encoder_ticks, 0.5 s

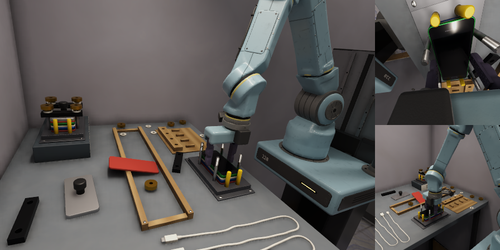R joints 6 27 17 131 -27 27 -69, 431 50 49, 1 0 -100, 100 -1 1, 57. Torso joints 516. Camera 769 461 318, -42 -84 -34, -91 41 11
2119,2355,2243,3542,1738,2360,1265,57,516

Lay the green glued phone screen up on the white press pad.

2125,2357,2249,3539,1741,2366,1258,72,516
